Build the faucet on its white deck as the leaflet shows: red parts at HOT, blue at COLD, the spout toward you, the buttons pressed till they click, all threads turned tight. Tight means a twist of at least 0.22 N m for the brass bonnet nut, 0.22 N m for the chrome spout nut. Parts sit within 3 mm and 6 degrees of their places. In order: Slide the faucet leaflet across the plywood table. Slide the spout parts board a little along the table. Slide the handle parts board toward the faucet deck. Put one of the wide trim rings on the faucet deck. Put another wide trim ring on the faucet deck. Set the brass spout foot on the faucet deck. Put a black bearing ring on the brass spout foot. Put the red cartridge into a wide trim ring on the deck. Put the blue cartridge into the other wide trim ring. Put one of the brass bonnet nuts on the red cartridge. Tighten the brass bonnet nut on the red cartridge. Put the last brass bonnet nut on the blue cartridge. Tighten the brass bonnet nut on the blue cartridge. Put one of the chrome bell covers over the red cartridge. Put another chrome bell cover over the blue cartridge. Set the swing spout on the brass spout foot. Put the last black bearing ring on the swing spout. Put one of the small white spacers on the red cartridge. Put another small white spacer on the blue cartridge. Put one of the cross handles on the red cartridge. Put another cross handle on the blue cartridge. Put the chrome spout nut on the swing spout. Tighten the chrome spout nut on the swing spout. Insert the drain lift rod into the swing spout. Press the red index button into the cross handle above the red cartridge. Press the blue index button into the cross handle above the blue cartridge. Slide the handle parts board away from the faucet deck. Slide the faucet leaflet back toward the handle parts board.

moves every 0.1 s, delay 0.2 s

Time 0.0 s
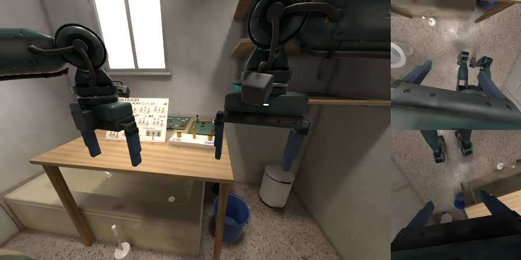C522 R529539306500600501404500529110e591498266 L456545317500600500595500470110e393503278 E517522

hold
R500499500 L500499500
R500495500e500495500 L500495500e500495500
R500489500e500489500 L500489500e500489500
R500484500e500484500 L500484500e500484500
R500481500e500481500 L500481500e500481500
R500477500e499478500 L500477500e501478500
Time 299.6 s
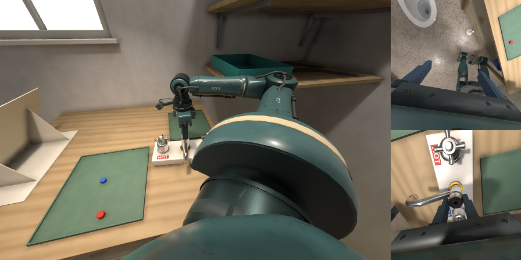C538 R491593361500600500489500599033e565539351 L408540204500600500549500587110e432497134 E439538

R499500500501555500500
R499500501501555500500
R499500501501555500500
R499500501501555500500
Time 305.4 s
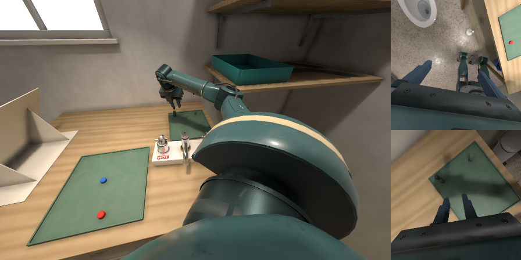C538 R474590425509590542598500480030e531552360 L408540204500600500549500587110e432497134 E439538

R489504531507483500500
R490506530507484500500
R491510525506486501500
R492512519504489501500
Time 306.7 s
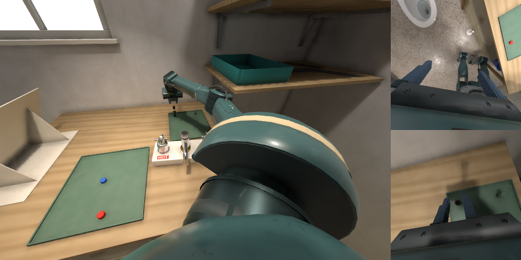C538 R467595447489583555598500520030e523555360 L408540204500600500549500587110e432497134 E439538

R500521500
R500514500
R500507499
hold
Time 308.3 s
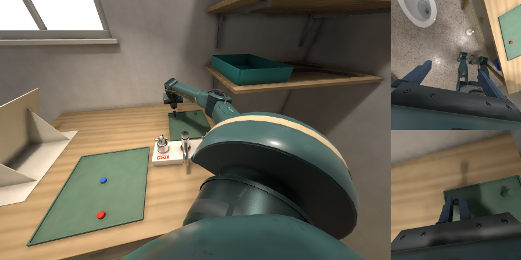C538 R467603446489583555598500520014e523557360 L408540204500600500549500587110e432497134 E439538

R500475500
R501476499500499500500
R502474494500497500500
R503473486500494500500
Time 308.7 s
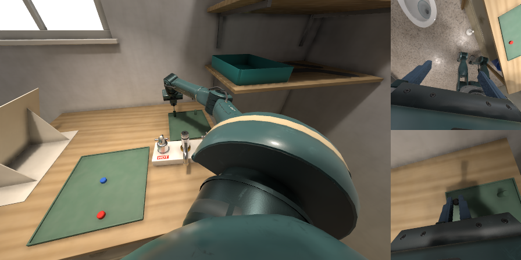C538 R467596446489583555598500520014e523555360 L408540204500600500549500587110e432497134 E439538

R506476473500489500500
R509481463500484500500
R511486458500482500500
R511489457499482500500
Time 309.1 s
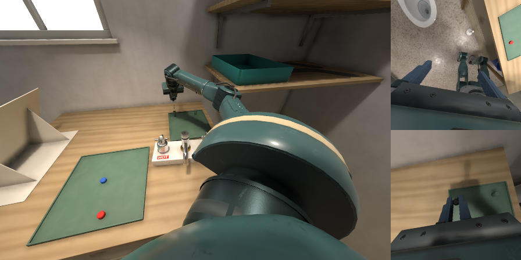C538 R468585440484583554596500530014e533552360 L408540204500600500549500587110e432497134 E439538

R511490456499482500500
R511491456499482500500
R511491457499482500500
R510490457499481500500
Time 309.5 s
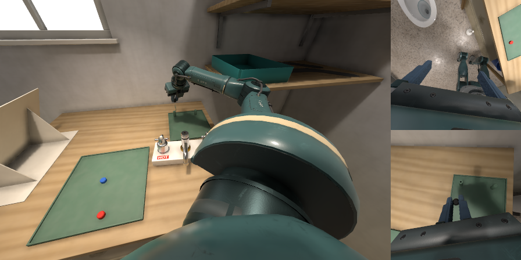C538 R473580422470582548584499554014e553546356 L408540204500600500549500587110e432497134 E439538

R510490456499481500500
R511490456499482500500e530488480
R512490456499482500500e526490480
R511490456499482500500
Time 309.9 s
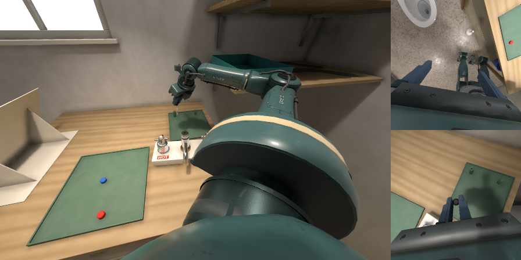C538 R478575403458582538567499575014e568538349 L408540204500600500549500587110e432497134 E439538

R511490456499482500500
R512490457500481500500
R512491457500481500500
R511492457499482500500
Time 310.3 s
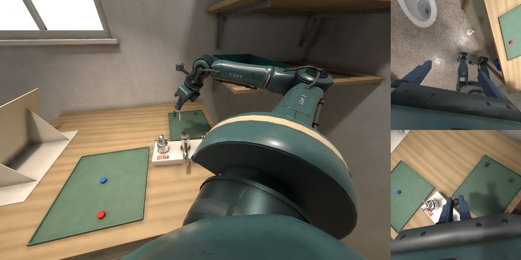C538 R483571383450583526545499589014e579534339 L408540204500600500549500587110e432497134 E439538

R510498463499485500500
R508504471499488500500
R504504484499493500500
hold
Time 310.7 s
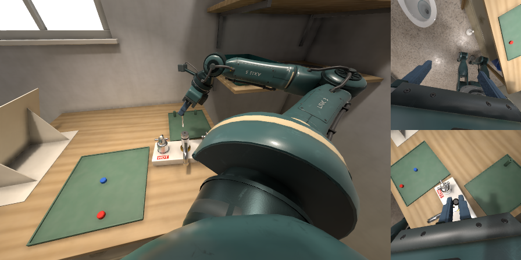C538 R488568365446583513520499598014e587532330 L408540204500600500549500587110e432497134 E439538

hold
hold
hold
hold
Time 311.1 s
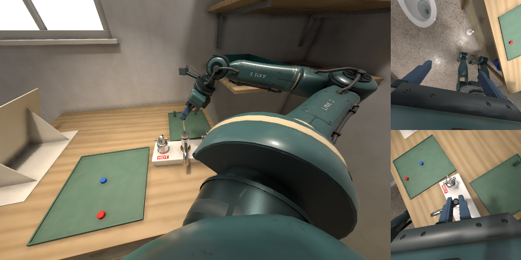C538 R489569361445583508514499599014e588532328 L408540204500600500549500587110e432497134 E439538

hold
R500505500
R500509500
R500509500
R500507500
R500504500
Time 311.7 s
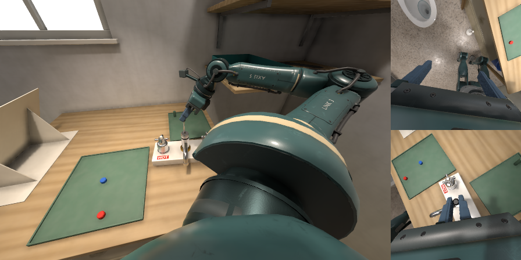C538 R489572361445583508514499599014e589532328 L408540204500600500549500587110e432497134 E439538

hold
hold
hold
R500510500
R500520500e502502499
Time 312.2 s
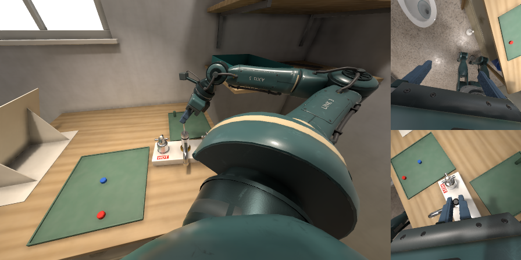C538 R489573361445583509514499599014e589532328 L408540204500600500549500587110e432497134 E439538

R500525500e501503500
R500525500
R500521500
R500515500
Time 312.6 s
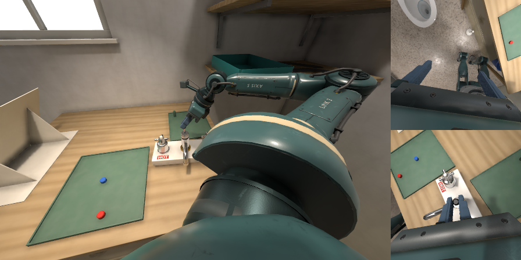C538 R489582361445583509514499599014e589532328 L408540204500600500549500587110e432497134 E439538

R500508500
hold
hold
R500501500500500500510
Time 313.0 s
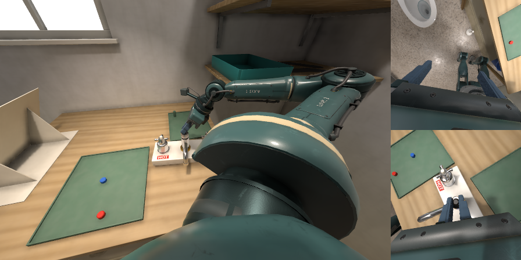C538 R489587362445583509514499599014e588532328 L408540204500600500549500587110e432497134 E439538

R500498499
R498485498500499499500
R495474494500497499510
R485482483500491496500
